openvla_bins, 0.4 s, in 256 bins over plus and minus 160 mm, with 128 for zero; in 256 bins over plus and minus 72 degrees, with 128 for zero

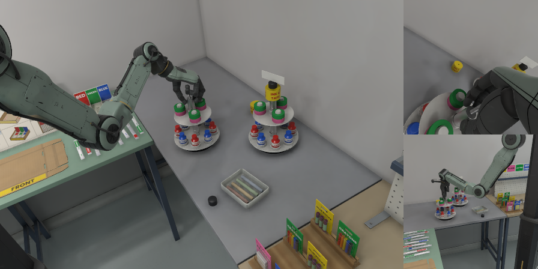R -48 -142 1282, 14 78 61, 95 -27 13, 24, tips 18 34 149, 31 76 149, 7 77 150, -13 52 68. Base. Camera 893, -14 -77 -62

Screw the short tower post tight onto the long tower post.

128 127 128 121 87 95 56 129 128 128 128 130 128 129 129 128 128 127 136 128 128 128
